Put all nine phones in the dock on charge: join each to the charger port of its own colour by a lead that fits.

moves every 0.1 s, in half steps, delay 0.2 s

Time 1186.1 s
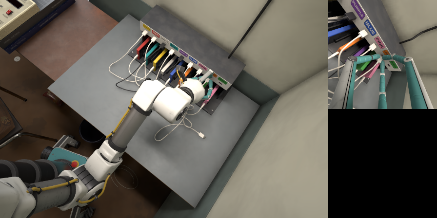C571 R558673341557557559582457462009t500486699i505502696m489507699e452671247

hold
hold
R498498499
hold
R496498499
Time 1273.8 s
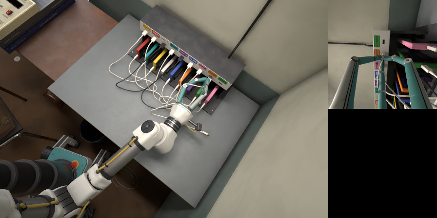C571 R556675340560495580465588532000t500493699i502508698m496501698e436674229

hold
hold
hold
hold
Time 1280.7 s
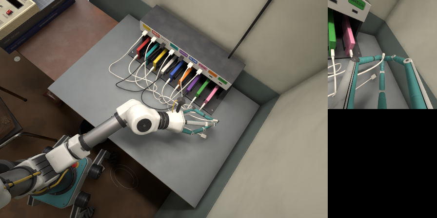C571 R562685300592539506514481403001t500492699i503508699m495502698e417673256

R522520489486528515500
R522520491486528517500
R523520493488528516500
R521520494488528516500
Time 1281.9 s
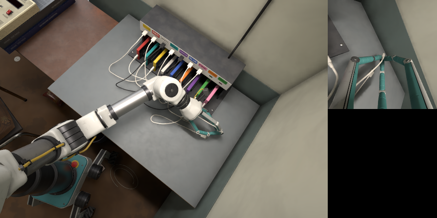C571 R571698294572555459480459411001t500492699i503508699m495502698e440664282

R501522496
R499522498
R499520496500500500500
R497518497
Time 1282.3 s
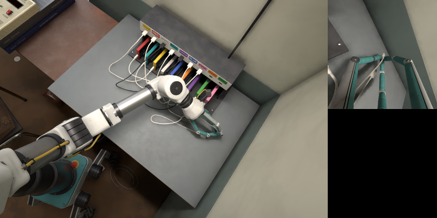C571 R572702294571556457479458412001t500492699i503508699m495502698e441663282

R497518497
R498516499
R498514499
R498510501
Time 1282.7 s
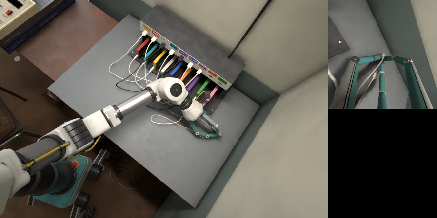C571 R572706294571556456479458412001t500492699i503508699m495502698e442664281

R498508499
hold
hold
hold
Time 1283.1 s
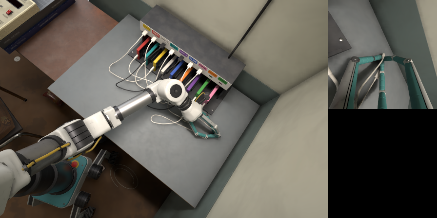C571 R572708294571556456479458412001t500492699i503508699m495502698e442664281

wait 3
R498498499
hold
hold
Rt500505498i497495498m504498498
Rt500499500i499500500m499500500
Ri501500500
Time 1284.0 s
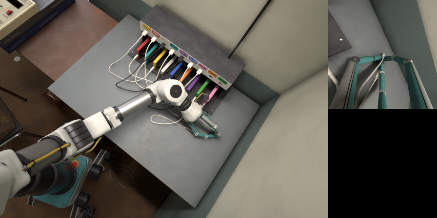C571 R572708294570556457479458412001t500492699i504508699m496502698e442664281

Rt500499500i501500500m498501500
Rt500498500i502501500m497501500
Rt500497500i502501500m496502501
Rt500493500i507502500m489506501
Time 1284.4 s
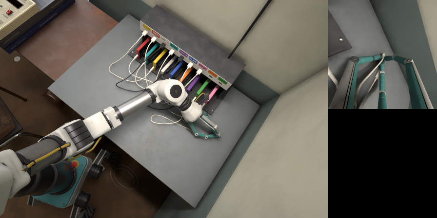C571 R572708294570556457479458412005t500490699i505509699m495503698e442664281

Ri508500500m487507501
Rm487506501
Ri503499500m489504501
Rm490502502
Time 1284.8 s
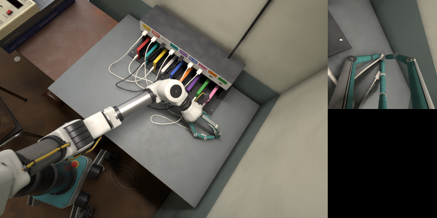C571 R572708294570556456479458412020t500483699i513510699m488510698e442664281

Ri501499500m490501502
R496500499m491500502
R494498500m491499502
R490492501m491498502
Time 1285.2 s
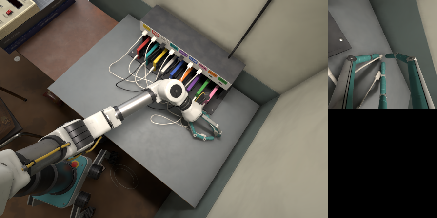C571 R572708294570556456479458412022t500483699i515509699m486512699e442664281

R485486505m491497502
R479480508
R474474512m495497501
R474476512m497497501
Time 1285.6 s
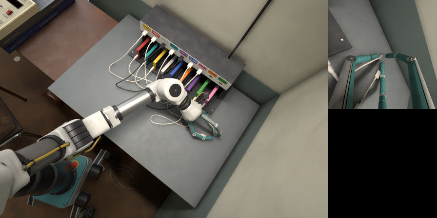C571 R571706294570556457479458412025t500483699i515508699m480510700e441664281

Rm502499500
Rm506500499
Rm507501498
hold
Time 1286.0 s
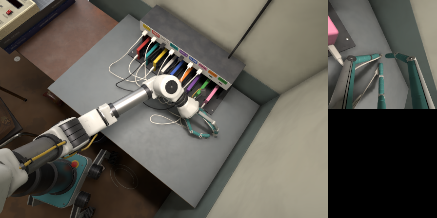C571 R568704296571556457479458412024t500483699i515508699m480508701e438664282

hold
Rm501500500
hold
hold
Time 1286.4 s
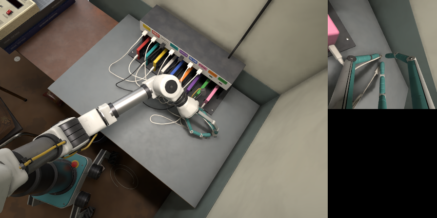C571 R568704296571556457479458412022t500483699i515508699m484509699e438664282

hold
hold
R498496501500498500500t500502500i498499500m502499500
R501498502500496500500t500503499i496498499m504497499
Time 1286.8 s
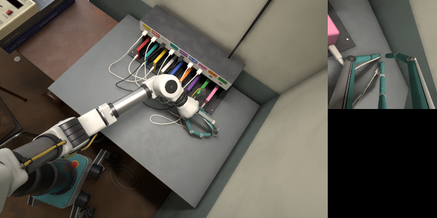C571 R568704296571556457479458412022t500483699i515508699m485509699e438664282

Rt500502500i499499500m501499500
R499500502500494500500t500504500i497498500m504498500
R499500502500494500500
R499500502500494500500t500504500i497498500m504498500
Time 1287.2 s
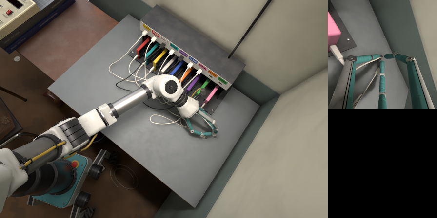C571 R568704297571556458481458411015t500486699i512507699m488507699e438664282

Rt500503499i497498499m503498499
Rt500507498i492495497m508495497
Rt500510497i487493495m513492495
Rt500509497
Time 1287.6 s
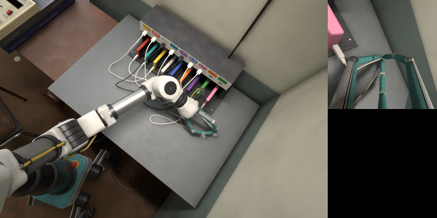C571 R568704297572556460483458411006t500490699i508505698m492505699e438664281

Ri489494496m510494496
R498498501t500508497
hold
hold
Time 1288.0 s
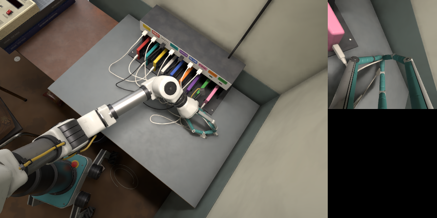C571 R568704297572556460483458411001t500493698i506503698m495503698e438664281

hold
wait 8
R499488496506496507500
R498480494511494516500
R501472489516492525500
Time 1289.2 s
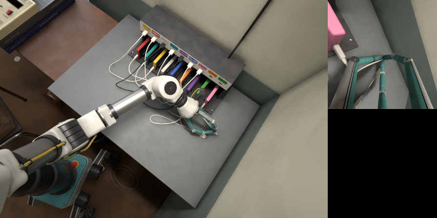C571 R568704297572557460484458411001t500493698i506503698m495503698e438664281

R502470487516490533500
R504474486518490539500
R507478488518492539500
R508482491517494537500
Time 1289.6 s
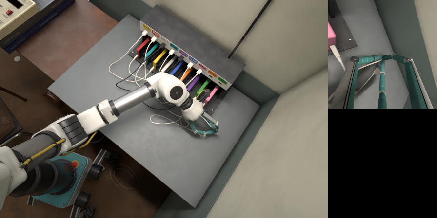C571 R569702296564571469494465407001t500493698i506503698m495503698e439662286

R508486493516496533500
hold
R501494498506500513500
hold
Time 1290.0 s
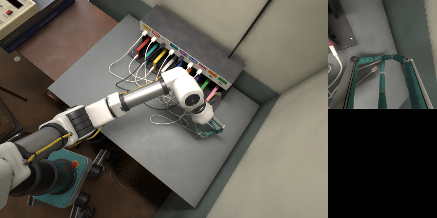C571 R569701296552582477502472404001t500493698i506503698m495503698e444658291

hold
hold
hold
hold
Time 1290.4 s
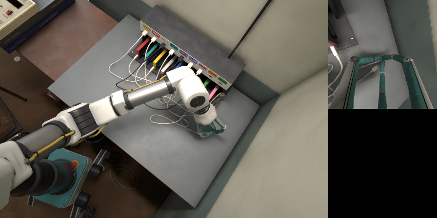C571 R569701296548585478503474404001t500493698i506503698m495503698e447656292

R499500498t500507498i491495497m509495497
R501504496t500506498i493496497m507496497
R503506495t500505499i493496498m506496498
R503506495i494497498m506497498
Rm505497498
hold
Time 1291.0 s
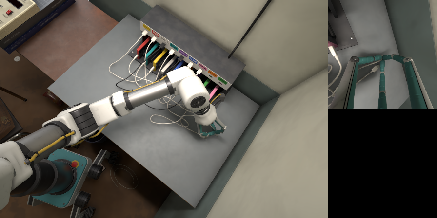C571 R570702295548585478503474404001t500492699i506503698m495503698e448656292

hold
Rt500504499
Ri495497498
Rm505497498
hold
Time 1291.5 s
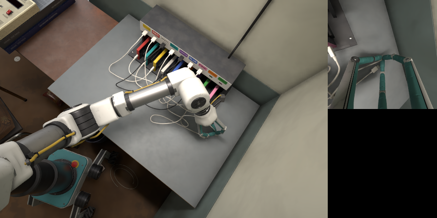C571 R570702295548585478503474404001t500493699i506504698m495503698e448656292

hold
hold
R498498499
R499500498
hold
R499500498
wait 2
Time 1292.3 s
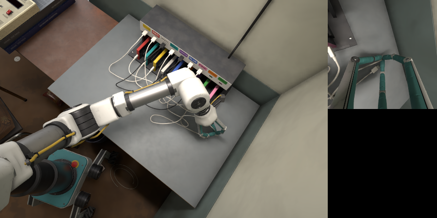C571 R570702295549585478503474404001t500493699i506504698m495503698e448656292

R499500498
hold
hold
R494500495
R492500494
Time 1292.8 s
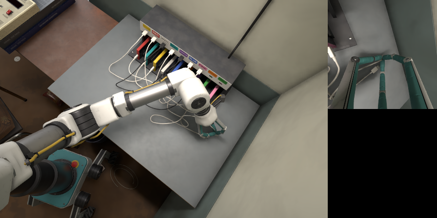C571 R570702295549585478503474404001t500493699i506504698m495503698e448656292

R489500491
R489500491
R491500492
hold
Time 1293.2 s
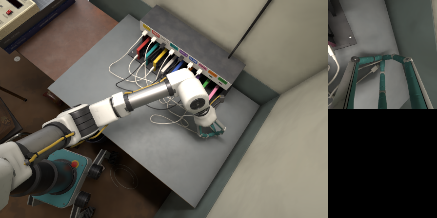C571 R569702294549585478503474404001t500493699i506504698m495503698e447657291

hold
hold
hold
R494500495
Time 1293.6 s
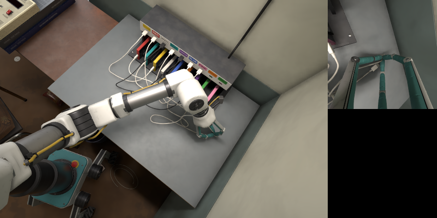C571 R569703294549585478503474404001t500493699i506504698m495503698e446657291

R492500494
R490502493
R490502493
R492500494
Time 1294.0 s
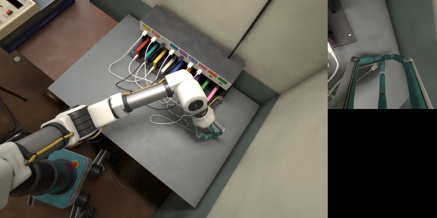C571 R568703293548585478503474404001t500493699i506504698m495503698e445657291

hold
hold
hold
hold
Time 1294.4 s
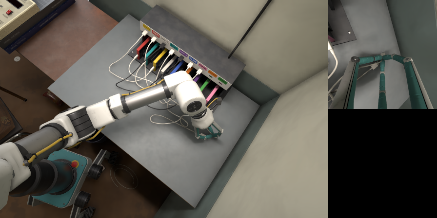C571 R567703293549585478503474404001t500493699i506504698m494503699e445658291

R496484499501500498500t500508497i490494496m510494496
R495470497502500493500t500512495i485491493m515491493
R493460498505500490500t500512495
R491456498507500488500
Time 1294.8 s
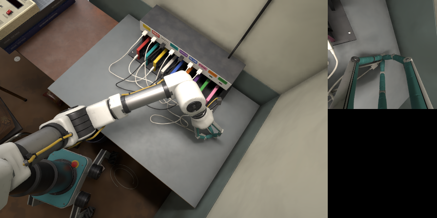C571 R567702293549584479502474403000t500493699i506503698m495503698e444658291

R487456500508498485500
R485456500509498483500
R482460501513496481500
R480462504517494480500
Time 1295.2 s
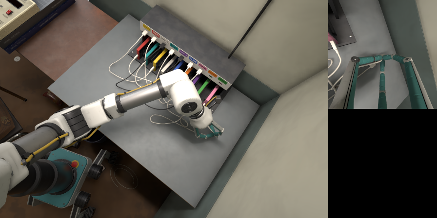C571 R566695293556581482501478402000t500493698i506503698m495503698e439659291

R479466506519492480500e454518478
R477466507523490479500
R477468507525490480500
R479468506525490480500
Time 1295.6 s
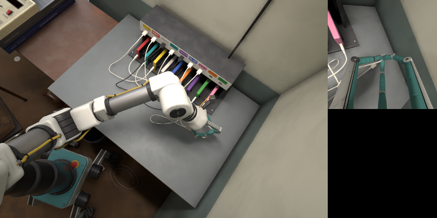C571 R564690295565576493503487401000t500493698i506503698m495503698e431661288

R479472508528488481500
R482474509528488483500
R484474511531486485500
R487474512531484487500
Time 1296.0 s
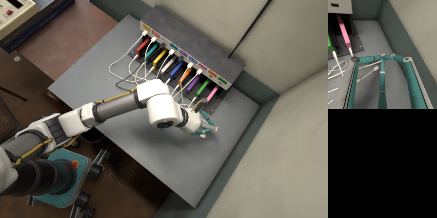C571 R562685297572568508509502400000t500493698i506503698m495503698e423664284

R487476514534482488500
R486478517535482490500
R487478519535480492500
R485478521536480496500
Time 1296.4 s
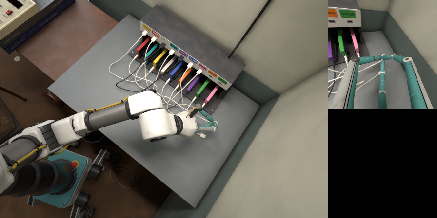C571 R560682300575561523517516403000t500493698i506503698m495503698e420665281

R485476521535478498500
R484476523535478500500
R483476528535478500500e514520448
R484478532536478502500e516518449
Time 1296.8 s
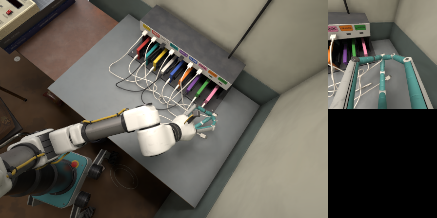C571 R558678306573552545529535411000t500493698i506503698m495503698e419669273

R484482532534476502500e521518452
R485486534533476505500e525514457
R485492536531476506500
R487496539531476507500
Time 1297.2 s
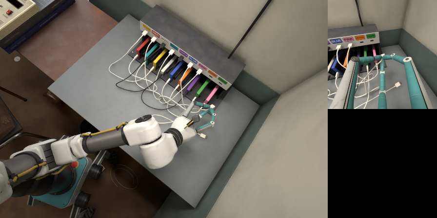C571 R556675312566543562539551424000t500493698i506503698m495503698e420671265

R486500544531476507500
R487502548532476509500
R487502550528476510500
R490502551524478510500
